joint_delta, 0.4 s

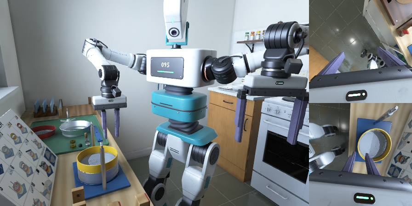R joints 109 21 -114 104 -77 70 10, 416 -62 162, 1 0 -100, 93 -37 1, 36. L joints 42 117 -37 122 112 -87 54, 270 470 274, 0 0 -100, 64 -77 0, 128. Torso joints 368. Base. Camera 812 584 484, -69 -68 -24, -70 71 1

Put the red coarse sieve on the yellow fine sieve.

R573628515529553576455500 L500500500501499500500500 B500500500
